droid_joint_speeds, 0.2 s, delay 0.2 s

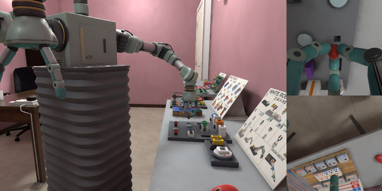R joints 101 80 -85 129 -123 126 125, 329 -379 349, 0 0 -100, 49 87 0, 142, tips 0 -82 147, 71 41 147, -71 41 147. L joints 58 81 -93 103 95 -68 10, 338 499 71, 0 0 -100, -82 57 0, 12, tips 0 13 145, 13 -7 146, -12 -7 146. Torso joints 423. Base. Camera 763 -602 413, -56 81 -18, 82 57 -2

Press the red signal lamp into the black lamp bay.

[0.00, 0.00, 0.00, 0.00, 0.00, 0.00, 0.00, 0.00, 0.000, 0.000, 0.000, 0.000, 0.000, 0.000, 0.000, 0.000, 0.000, 0.28, -0.52, -0.10, -0.02, 0.07, -0.32, 0.60, 1.00, 0.000, 0.000, 0.000, 0.000, 0.000, 0.000, 0.000, 0.000, 0.000, 0.000, 0.000, 0.000, 0.00]
